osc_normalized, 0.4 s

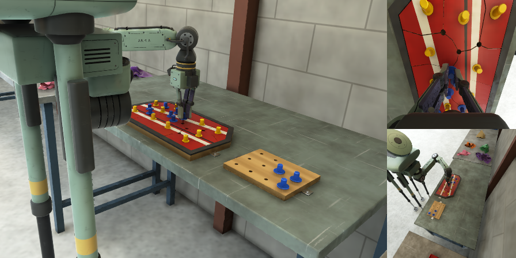R 583 121 62, 0 0 -100, -100 1 0, 11. Base. Camera -132 -711 446, 63 68 -37, 75 -66 6

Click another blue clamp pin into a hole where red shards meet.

[-0.002, -0.001, -0.111, 0.000, 0.000, 0.000, 1.00, 0.000, 0.000, 0.000]
